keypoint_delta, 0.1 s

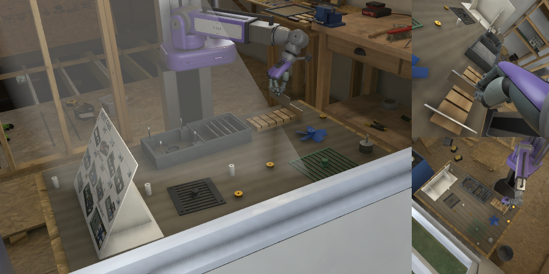R 254 732 1694, 3 100 3, -90 4 -43, 0, tips 15 40 121, 23 54 121, 6 54 122, -8 28 65, -17 31 57. Base. Camera 870, -3 48 88, 100 7 0

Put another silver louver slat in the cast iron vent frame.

R445496471511497506511499506t503521490i498490496m500489494r500500499l501500501 B500500500
